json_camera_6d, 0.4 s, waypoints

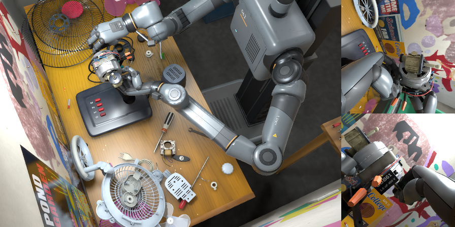R -256 -220 1153, -66 39 64, -63 18 -76, 0, tips 15 45 121, 24 50 124, 6 49 121, -14 43 56. L -175 -150 1148, -61 -79 -4, 67 -49 -55, 0, tips 15 -40 105, 24 -50 106, 6 -44 69, -13 -41 61. Base. Camera 1384, 4 -38 -93
{"right": {"position": [-0.256, -0.220, 1.153], "rotation": [0.408, 0.904, -0.124, -0.630, 0.181, -0.755], "gripper": 0.000, "thumb": [0.015, 0.045, 0.121], "index": [0.024, 0.050, 0.124], "middle": [0.006, 0.049, 0.121], "ring": [-0.014, 0.043, 0.056]}, "left": {"position": [-0.175, -0.150, 1.148], "rotation": [-0.416, 0.363, -0.834, 0.673, -0.494, -0.551], "gripper": 0.000, "thumb": [0.015, -0.040, 0.105], "index": [0.024, -0.050, 0.106], "middle": [0.006, -0.044, 0.069], "ring": [-0.013, -0.041, 0.061]}, "base": [0.000, 0.000, 0.000]}

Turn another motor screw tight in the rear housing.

{"right": {"position": [-0.255, -0.220, 1.151], "rotation": [0.408, 0.905, -0.119, -0.629, 0.183, -0.756], "gripper": 0.000, "thumb": [0.022, 0.072, 0.106], "index": [0.023, 0.032, 0.115], "middle": [0.006, 0.041, 0.116], "ring": [-0.013, 0.043, 0.057]}, "left": {"position": [-0.173, -0.149, 1.146], "rotation": [-0.497, 0.607, -0.619, 0.455, -0.426, -0.782], "gripper": 0.008, "thumb": [0.016, -0.031, 0.108], "index": [0.026, -0.066, 0.109], "middle": [0.006, -0.044, 0.075], "ring": [-0.013, -0.041, 0.067]}, "base": [0.000, 0.000, 0.000]}
